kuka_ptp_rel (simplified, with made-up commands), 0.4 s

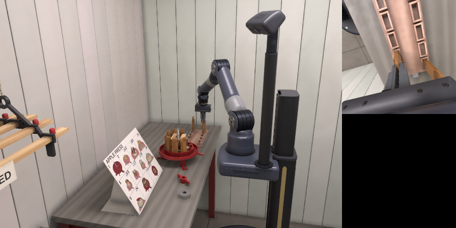R joints 59 52 69 0 59 -148, 343 -466 117, 0 0 -100, 100 0 0, 5. Torso joints 577. Base. Camera 20 1513 817, 26 -92 -31, -96 -26 -3

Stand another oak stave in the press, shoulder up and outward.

PTP_REL {A1 -1.64, A2 -5.61, A3 4.83, A4 -0.12, A5 0.60, A6 2.71}
GRIP(0.0)
